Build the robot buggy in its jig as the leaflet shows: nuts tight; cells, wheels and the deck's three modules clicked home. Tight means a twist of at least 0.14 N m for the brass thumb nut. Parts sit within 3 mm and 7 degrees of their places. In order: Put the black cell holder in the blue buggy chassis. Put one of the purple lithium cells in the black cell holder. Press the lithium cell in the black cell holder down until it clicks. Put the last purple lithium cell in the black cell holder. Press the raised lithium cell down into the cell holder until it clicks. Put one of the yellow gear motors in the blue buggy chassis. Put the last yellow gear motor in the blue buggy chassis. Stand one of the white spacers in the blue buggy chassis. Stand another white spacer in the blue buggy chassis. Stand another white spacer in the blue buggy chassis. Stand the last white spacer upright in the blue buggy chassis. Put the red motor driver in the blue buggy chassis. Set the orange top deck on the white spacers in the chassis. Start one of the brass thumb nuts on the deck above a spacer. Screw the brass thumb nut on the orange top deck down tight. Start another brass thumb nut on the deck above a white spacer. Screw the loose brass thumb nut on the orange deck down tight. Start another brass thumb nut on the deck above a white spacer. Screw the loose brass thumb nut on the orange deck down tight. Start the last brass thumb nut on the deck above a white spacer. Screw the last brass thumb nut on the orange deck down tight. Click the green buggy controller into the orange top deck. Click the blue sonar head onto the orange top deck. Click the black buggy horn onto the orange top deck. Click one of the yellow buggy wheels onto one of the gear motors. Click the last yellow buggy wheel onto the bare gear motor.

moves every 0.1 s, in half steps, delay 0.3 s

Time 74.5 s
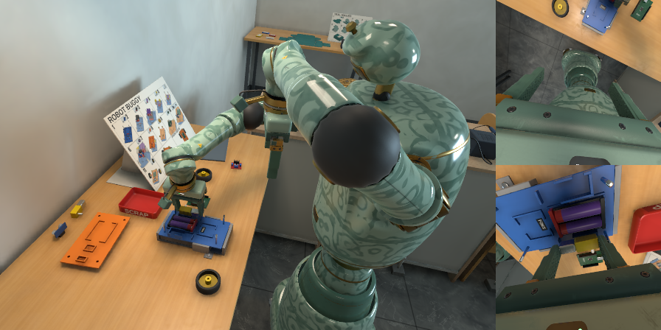C535 R470667420506599515402502521064e510605471 L520598395500600500501500600110e532542323

R500508504487500506500
R502508504
R501508502
R501508502500500500500
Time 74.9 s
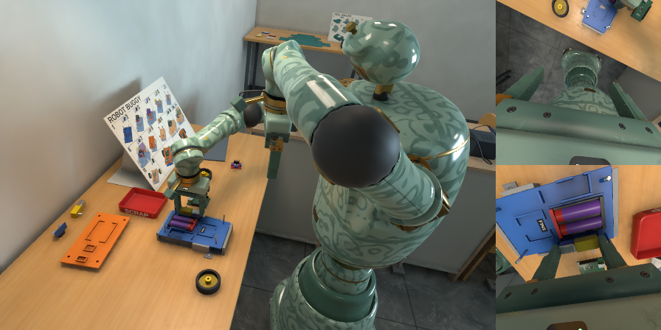C535 R470668421500600501402500521064e510610481 L520598395500600500501500600110e532542323

hold
hold
hold
R500500500500500500500
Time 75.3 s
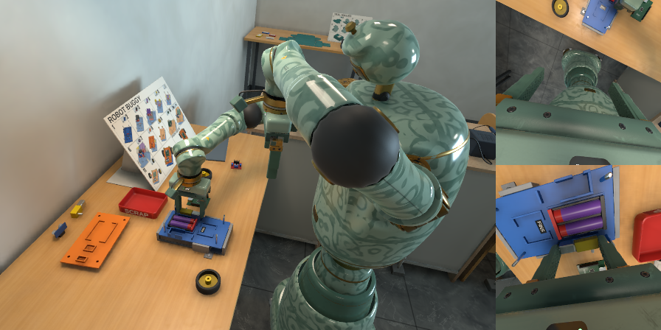C535 R470670421500600500402500521064e511611481 L520598395500600500501500600110e532542323

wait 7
R500500500500500500510
R500500500500500500506
R502498499
R502492499
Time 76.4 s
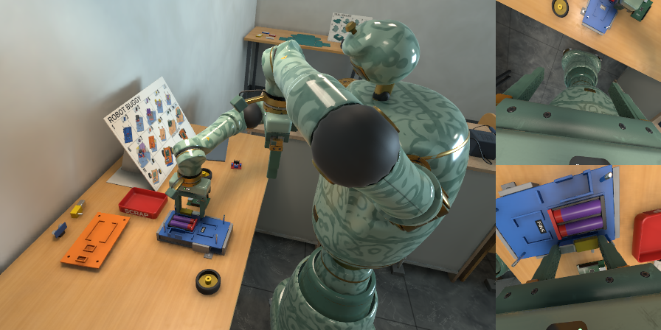C535 R470670421500600500402500521074e511611481 L520598395500600500501500600110e532542323

R501482502
R501466502
R500452500
R502454499
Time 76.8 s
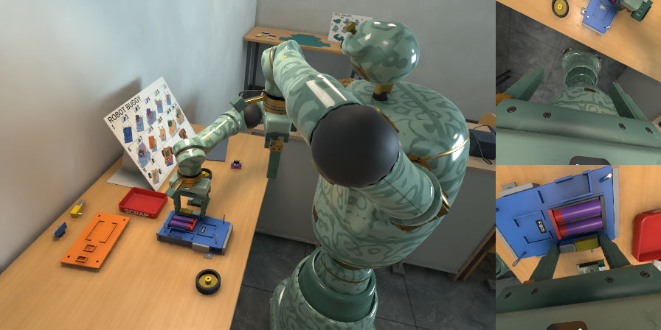C535 R470668421500600500402500521070e510610482 L520598395500600500501500600110e532542323

R502466499
R500480500
R500492500499500498507
hold
